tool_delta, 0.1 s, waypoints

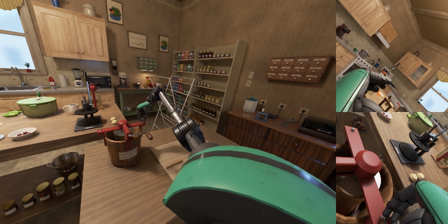R -149 318 685, 0 100 1, -96 -1 27, 10, tips 16 31 125, 24 57 125, 6 56 125, -10 43 56, -22 42 51. L -561 141 -64, -45 -9 89, 85 25 46, 96, tips 15 12 123, 21 -106 124, 4 -106 125, -13 -107 122, -28 -104 102. Base. Head -60 18. Camera 1386, 2 35 94, 100 -7 0

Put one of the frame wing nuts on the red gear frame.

R498501504500501500490t501510497i498494498m500494497r500500500l500499500 L500499500500500500500 B500500500 E501500
